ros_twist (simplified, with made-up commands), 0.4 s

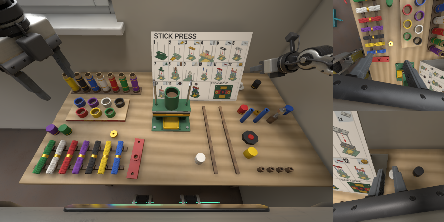R 606 -394 154, 68 18 -71, 25 -97 0, 20. L 350 261 310, 0 0 -100, 94 -34 0, 69. Base. Head 0 55. Camera 112 0 536, 57 0 -82, 0 -100 0

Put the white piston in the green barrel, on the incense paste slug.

right_twist: {linear: {x: 0.038, y: 0.001, z: -0.087}, angular: {x: 0.00, y: 0.00, z: 0.00}}
right_gripper: {position: 0.028}
left_twist: {linear: {x: 0.000, y: 0.000, z: 0.000}, angular: {x: 0.00, y: 0.00, z: 0.00}}
left_gripper: {position: 0.069}
cmd_vel: {linear: {x: 0.000, y: 0.000}, angular: {z: 0.000}}
head: {pan: 0.00, tilt: 0.00}
